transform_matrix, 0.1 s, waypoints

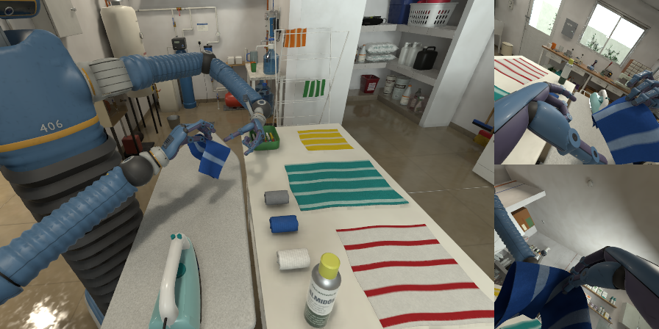R 447 326 1149, 19 91 -37, 8 37 93, 2, tips 18 33 144, 23 51 142, 6 49 142, -10 80 137. L 471 440 1084, -19 -92 -33, -98 21 0, 80, tips 15 24 140, 15 -108 142, 7 -34 80, -9 -32 71. Camera 1014 -113 1514, -55 62 -55, 76 65 -3
right matrix: -0.978 0.077 0.192 0.447 0.207 0.366 0.907 0.326 0.000 0.927 -0.374 1.149; gripper: 0.002; thumb: 0.018 0.033 0.144; index: 0.023 0.051 0.142; middle: 0.006 0.049 0.142; ring: -0.010 0.080 0.137
left matrix: -0.067 -0.978 -0.195 0.471 -0.323 0.206 -0.924 0.440 0.944 0.001 -0.329 1.084; gripper: 0.080; thumb: 0.015 0.024 0.140; index: 0.015 -0.108 0.142; middle: 0.007 -0.034 0.080; ring: -0.009 -0.032 0.071

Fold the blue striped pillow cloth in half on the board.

right matrix: -0.977 0.086 0.197 0.447 0.215 0.372 0.903 0.326 0.005 0.924 -0.381 1.150; gripper: 0.000; thumb: 0.018 0.036 0.144; index: 0.022 0.047 0.140; middle: 0.006 0.046 0.140
left matrix: -0.067 -0.979 -0.195 0.470 -0.319 0.206 -0.925 0.436 0.945 0.000 -0.326 1.080; gripper: 0.079; middle: 0.006 -0.034 0.081
